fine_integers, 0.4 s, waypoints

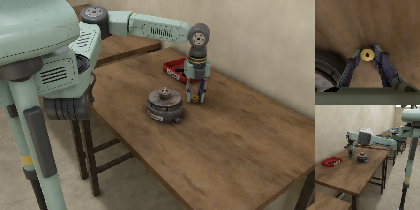R 718 29 782, 0 0 -100, 90 -44 0, 34. Base. Camera 6 -694 1404, 50 67 -55, 81 -59 0
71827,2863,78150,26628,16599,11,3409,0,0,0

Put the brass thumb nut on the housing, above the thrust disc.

71021,2932,87269,26286,17118,44,24,-8,-2,0
